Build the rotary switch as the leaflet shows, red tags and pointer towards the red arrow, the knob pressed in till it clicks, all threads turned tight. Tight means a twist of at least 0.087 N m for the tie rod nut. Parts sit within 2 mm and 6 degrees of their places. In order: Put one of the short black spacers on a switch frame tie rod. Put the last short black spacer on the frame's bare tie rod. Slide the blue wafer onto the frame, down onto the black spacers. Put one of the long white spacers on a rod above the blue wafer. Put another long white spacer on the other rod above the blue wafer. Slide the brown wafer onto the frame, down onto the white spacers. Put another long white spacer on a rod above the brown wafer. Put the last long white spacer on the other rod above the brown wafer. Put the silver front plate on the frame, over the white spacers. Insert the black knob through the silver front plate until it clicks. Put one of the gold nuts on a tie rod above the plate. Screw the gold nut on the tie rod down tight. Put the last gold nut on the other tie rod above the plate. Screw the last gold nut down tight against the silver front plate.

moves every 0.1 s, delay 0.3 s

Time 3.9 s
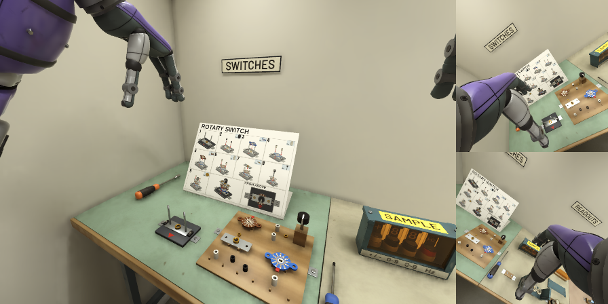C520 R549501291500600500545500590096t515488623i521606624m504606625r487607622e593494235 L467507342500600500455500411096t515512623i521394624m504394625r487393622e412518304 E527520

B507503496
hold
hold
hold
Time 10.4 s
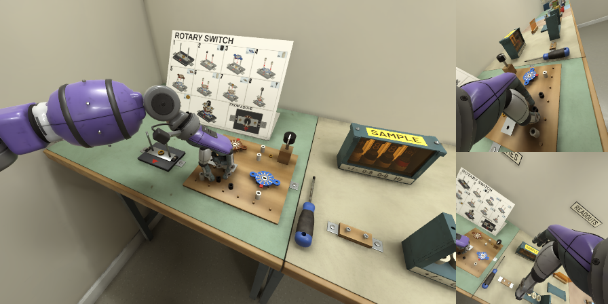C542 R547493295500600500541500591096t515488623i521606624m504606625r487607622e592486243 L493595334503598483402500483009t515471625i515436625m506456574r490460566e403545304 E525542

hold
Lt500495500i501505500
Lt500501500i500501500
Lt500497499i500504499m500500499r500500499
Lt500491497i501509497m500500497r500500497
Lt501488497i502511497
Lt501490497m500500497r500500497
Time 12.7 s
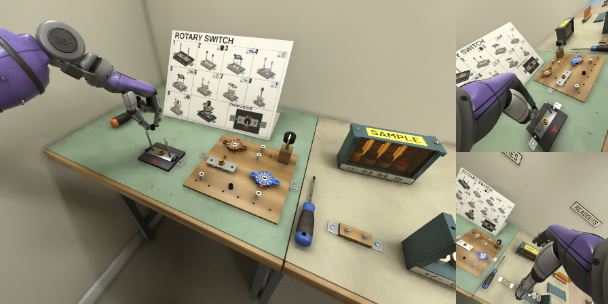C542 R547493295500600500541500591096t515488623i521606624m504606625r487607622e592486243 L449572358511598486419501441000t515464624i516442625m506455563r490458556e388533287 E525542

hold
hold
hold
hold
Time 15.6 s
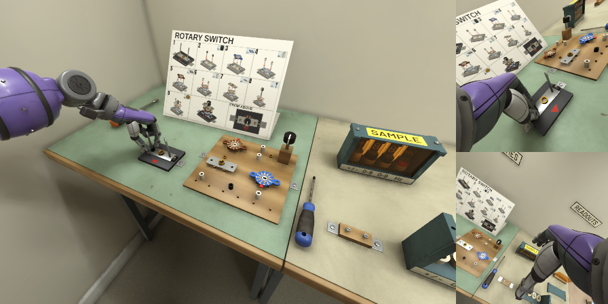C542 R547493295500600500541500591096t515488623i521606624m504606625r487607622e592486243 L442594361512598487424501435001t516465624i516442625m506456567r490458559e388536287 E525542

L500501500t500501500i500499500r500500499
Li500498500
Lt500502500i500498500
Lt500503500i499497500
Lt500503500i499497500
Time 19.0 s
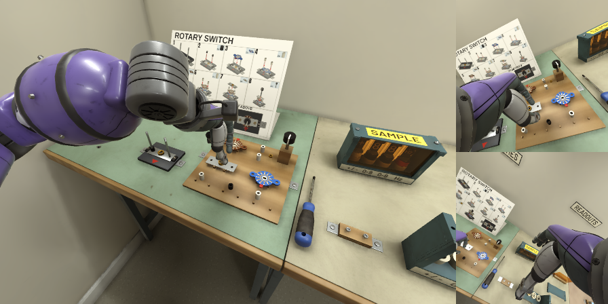C542 R547493295500600500541500591096t515488623i521606624m504606625r487607622e592486243 L499573329517598496474501404009t515470624i515436625m507456574r490460566e410544309 E525542

L500519500
L500509500
hold
hold
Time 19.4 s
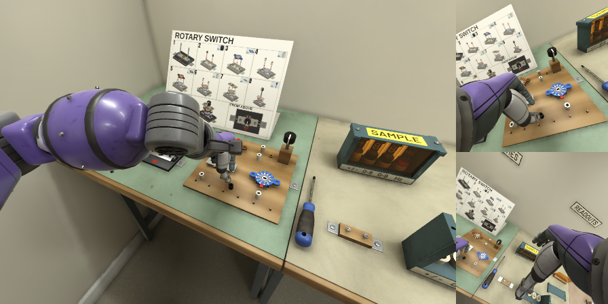C542 R547493295500600500541500591096t515488623i521606624m504606625r487607622e592486243 L500586328517598496474500403009t515470624i515436625m507456574r490460566e410550307 E525542

L501505500500499500500e501499501
L503510500
L503513500
L501514499
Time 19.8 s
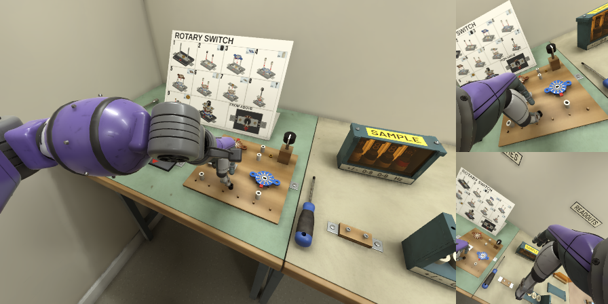C542 R547493295500600500541500591096t515488623i521606624m504606625r487607622e592486243 L500588328517598496474500403009t515470624i515436625m507456574r490460566e410551307 E525542

L500512499
L500508500
hold
hold
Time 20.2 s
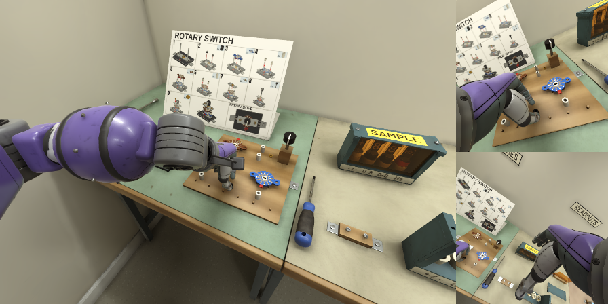C542 R547493295500600500541500591096t515488623i521606624m504606625r487607622e592486243 L501592328517598496475500403009t515470624i515436625m507456574r490460566e410552307 E525542

hold
Lt500496500i500504500
hold
Lt500496500
Lt500496500i501504500
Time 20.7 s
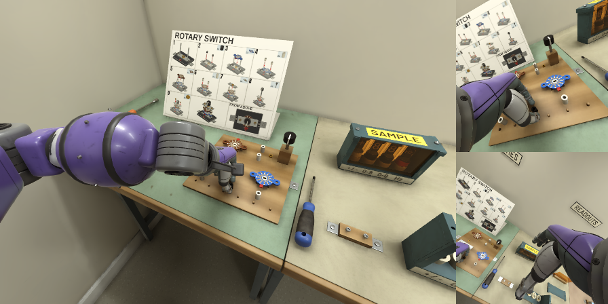C542 R547493295500600500541500591096t515488623i521606624m504606625r487607622e592486243 L501595328517598496475500403009t515470624i515436625m507456574r490460566e410553306 E525542

Lt500498500i500502500
Lt500494498i501506498m500500498r500500498
Lt501490497i502510497m500500497r500500497
Li502510497
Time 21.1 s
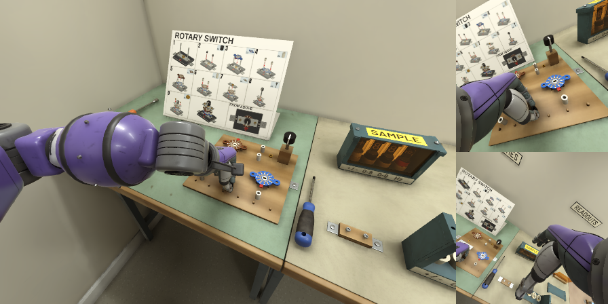C542 R547493295500600500541500591096t515488623i521606624m504606625r487607622e592486243 L501595328517598496475500403002t515466624i516440625m507456574r490460566e410553306 E525542

L499497500t501491497m500500497r500500497
L499490500t501490497i501510497m500500497r500500497
L493480505500503500500m500500497
L483472511500507500500m500500497r500500497
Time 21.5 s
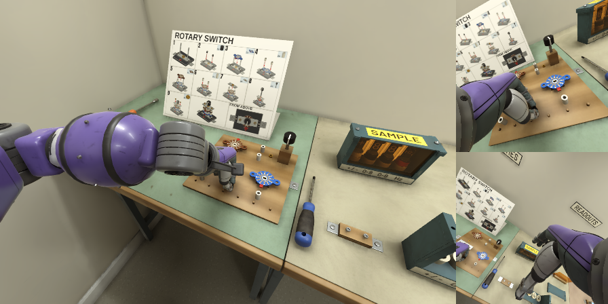C542 R547493295500600500541500591096t515488623i521606624m504606625r487607622e592486243 L501595328517598496475500403000t515464624i517442625m507456571r490460563e410553306 E525542

L469471519500512501500
L457475526499517501500m500500497r500499497
L449478532499520500500
L446478534500521499500m500500497r500499498
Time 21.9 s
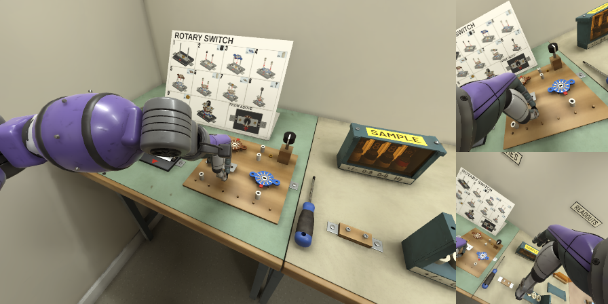C542 R547493295500600500541500591096t515488623i521606624m504606625r487607622e592486243 L496586330517598495469500405000t515464624i516442625m507456568r490460560e406548305 E525542

L448479533501521499500
L451481531500520500500
L457486527500518500500m500499498r500499499
L466493520500515500500
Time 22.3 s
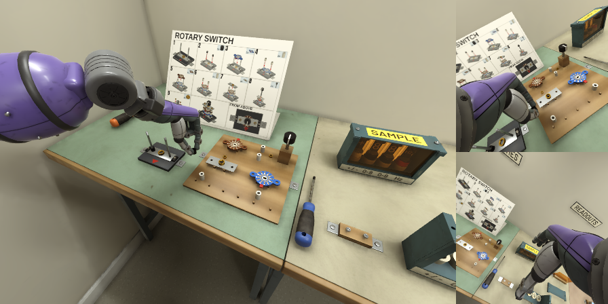C542 R547493295500600500541500591096t515488623i521606624m504606625r487607622e592486243 L475577343514598490444500417000t515464624i516442625m507456565r490459557e391536291 E525542

L477501513500510500500
L489508507500505500500
L496510502500502501500
hold
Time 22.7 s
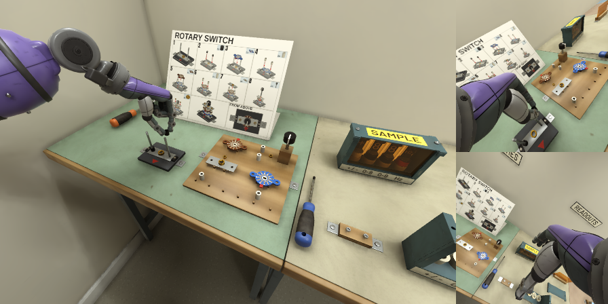C542 R547493295500600500541500591096t515488623i521606624m504606625r487607622e592486243 L458572353512598487426500433000t515464624i516442625m507455562r490458556e388533287 E525542

hold
hold
L501501500
L501502500501501500500
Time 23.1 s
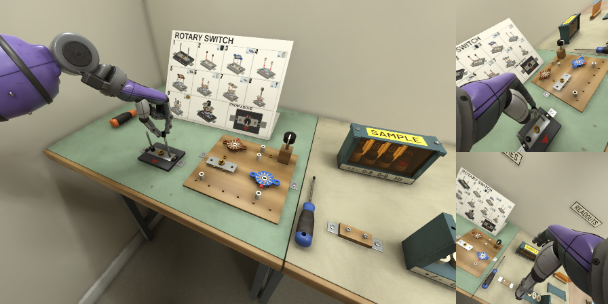C542 R547493295500600500541500591096t515488623i521606624m504606625r487607622e592486243 L456575354511598486424500435000t515464624i516442625m507455562r490458556e388534287 E525542

L501503500
L501504500
L501504500
L500504500
L500504500
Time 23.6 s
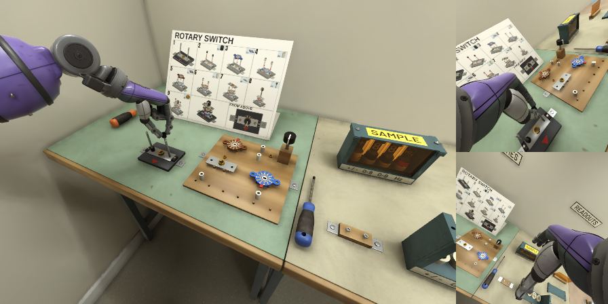C542 R547493295500600500541500591096t515488623i521606624m504606625r487607622e592486243 L457575354511599487424500436000t515464624i516442625m507455562r490458556e388534287 E525542

L500504500
L500504500
hold
hold
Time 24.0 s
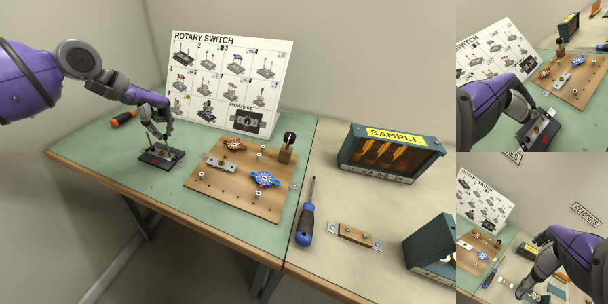C542 R547493295500600500541500591096t515488623i521606624m504606625r487607622e592486243 L457577354511599487424500436000t515464624i516442625m507455562r490458556e388534287 E525542

hold
L500505500t502492498i501508497r500499500
L500513500t502494499i501506498
L500521500t501495499i500505498m500500501
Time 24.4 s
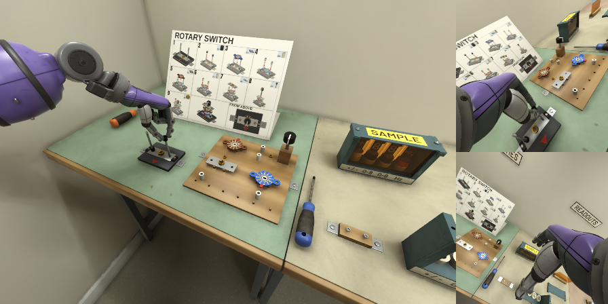C542 R547493295500600500541500591096t515488623i521606624m504606625r487607622e592486243 L457578354511599487424500436000t515464624i516442625m507455562r490458556e388534287 E525542

L500526500m500500502r500500501
L500526500t500495499i500504499r500501502
L500524500t500496499i500503499m499501502
L500518500m499501502r500501502
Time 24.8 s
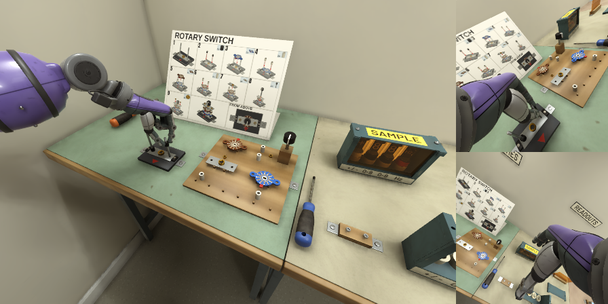C542 R547493295500600500541500591096t515488623i521606624m504606625r487607622e592486243 L457583354511599487423500436001t516465624i516442625m507455562r490457556e388535287 E525542

L500511500m500501502r500501502
L500505500m500500502
hold
Lr500500501
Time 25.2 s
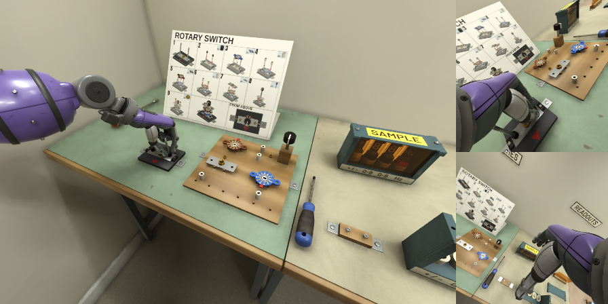C542 R547493295500600500541500591096t515488623i521606624m504606625r487607622e592486243 L457593354511599487423500436001t516465625i516442625m506456565r490458558e388536288 E525542

hold
Lt500497499i500502499m500500501
L500501500t500499500i500501500m500500501
Lt500501500i500499500m500500499r500500499
Lt500501500i500499500m500500499
Lt500502500i500498500
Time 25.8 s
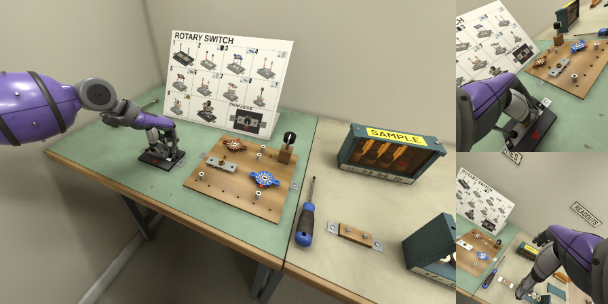C542 R547493295500600500541500591096t515488623i521606624m504606625r487607622e592486243 L457594354511599487424500436001t515465624i516442625m506456567r490458560e388537288 E525542

Lt500503500i499497500
Lt500506500i499494500m500500501r500500501
Lt500511500i499489500m500500502r500501504
Lt500515500i500484500m500499504r500501505
Lt500518500i500482500m500499504r500501505
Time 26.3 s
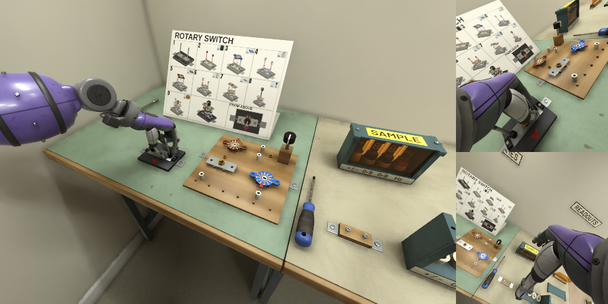C542 R547493295500600500541500591096t515488623i521606624m504606625r487607622e592486243 L457594354511599487424500436004t515467625i516440625m506456566r490458559e388537288 E525542

hold
Lm500501504r500500502
hold
hold
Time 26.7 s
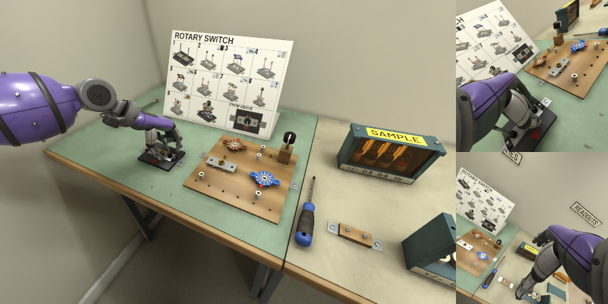C542 R547493295500600500541500591096t515488623i521606624m504606625r487607622e592486243 L457594354511599487424500436023t515479625i515427625m506456569r490459563e388537288 E525542

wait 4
L500499500
hold
L500497500
L500490500
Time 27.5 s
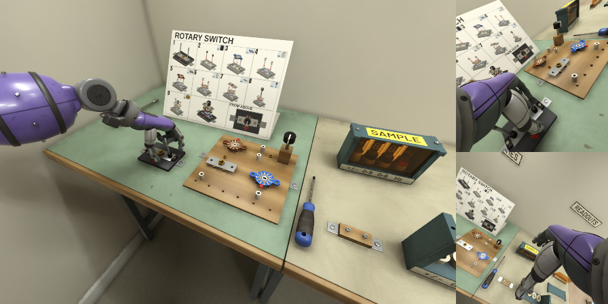C542 R547493295500600500541500591096t515488623i521606624m504606625r487607622e592486243 L457594354511599487424500436038t515490625i515417625m506456574r490460566e388537288 E525542

L500480500
L503466499
L509457497500501500500
L526465491501503501500
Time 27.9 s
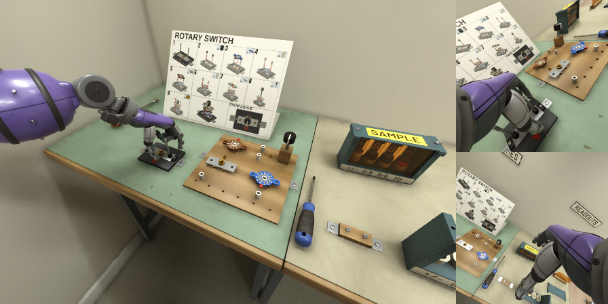C542 R547493295500600500541500591096t515488623i521606624m504606625r487607622e592486243 L457591354511599487424500436038t515490625i515417625m506456574r490460566e388536287 E525542

L544480485502505502500e512505517
L560492480504506502500e520508525
L565498479505506502500e527511530
L568501477504507502500e534515534
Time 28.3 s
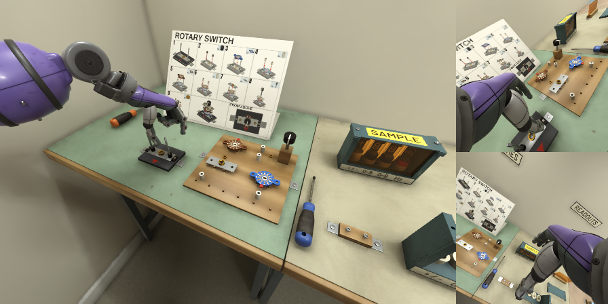C542 R547493295500600500541500591096t515488623i521606624m504606625r487607622e592486243 L464577352510599488422500438038t515490625i515417625m506456574r490460566e389535289 E525542

L570500476504507502500e541515536
L569499476505507502500e547513535
L567500477505506502500e553510533
L559503480504506501500
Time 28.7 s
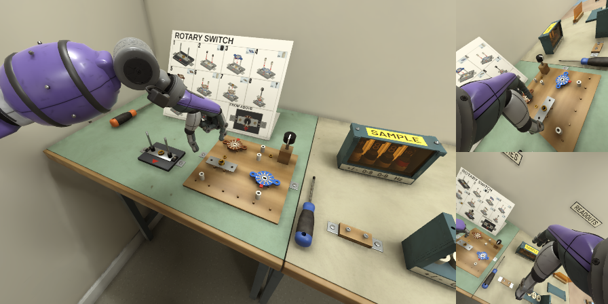C542 R547493295500600500541500591096t515488623i521606624m504606625r487607622e592486243 L491575343505600493416501445038t515490625i515417625m506456574r490460566e399540301 E525542

L549508483504505501500
L530520490
L513531495501501500500
L503530499
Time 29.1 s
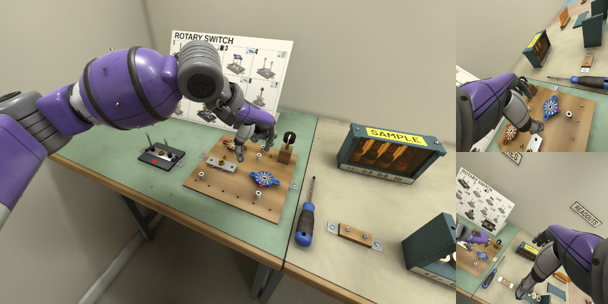C542 R547493295500600500541500591096t515488623i521606624m504606625r487607622e592486243 L517576335502600499412502453038t515490625i515417625m506456574r490460566e419544314 E525542

L500521499
L500511500
hold
hold
